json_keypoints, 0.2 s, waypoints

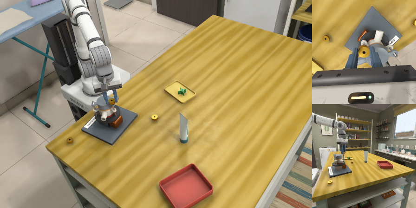R 464 -199 174, 1 0 -100, -63 -78 0, 27. Camera 1236 -738 1025, -49 52 -70, 77 63 -7
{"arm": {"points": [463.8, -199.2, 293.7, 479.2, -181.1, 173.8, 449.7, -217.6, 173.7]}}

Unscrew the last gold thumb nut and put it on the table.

{"arm": {"points": [463.9, -199.2, 293.4, 482.5, -177.2, 173.5, 446.6, -221.5, 173.3]}}
